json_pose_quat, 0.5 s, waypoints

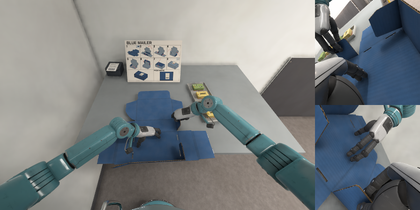R 532 -113 64, 35 6 -94, -4 100 5, 0, tips 15 37 124, 21 51 125, 4 51 125. L 431 46 14, 2 -2 -100, -45 89 -3, 96, tips 16 14 122, 22 -105 124, 4 -111 124. Base. Head 0 48. Camera 120 0 644, 67 0 -74, 0 -100 0
{"right": {"position": [0.532, -0.113, 0.064], "rotation": [0.176, -0.018, 0.984, 0.028], "gripper": 0.000, "thumb": [0.015, 0.037, 0.124], "index": [0.021, 0.051, 0.125], "middle": [0.004, 0.051, 0.125]}, "left": {"position": [0.431, 0.046, 0.014], "rotation": [0.008, -0.234, 0.972, -0.011], "gripper": 0.096, "thumb": [0.016, 0.014, 0.122], "index": [0.022, -0.105, 0.124], "middle": [0.004, -0.111, 0.124]}, "base": [0.000, 0.000, 0.000], "head": [0.002, 0.841]}

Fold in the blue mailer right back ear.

{"right": {"position": [0.484, -0.104, 0.070], "rotation": [0.173, 0.027, 0.983, -0.048], "thumb": [0.017, 0.053, 0.118], "index": [0.020, 0.041, 0.121], "middle": [0.005, 0.044, 0.122]}, "left": {"position": [0.426, 0.050, 0.001], "rotation": [-0.002, -0.234, 0.972, 0.008], "gripper": 0.091, "thumb": [0.015, 0.005, 0.124], "index": [0.021, -0.106, 0.124], "middle": [0.004, -0.097, 0.128]}, "base": [0.000, 0.000, 0.001]}
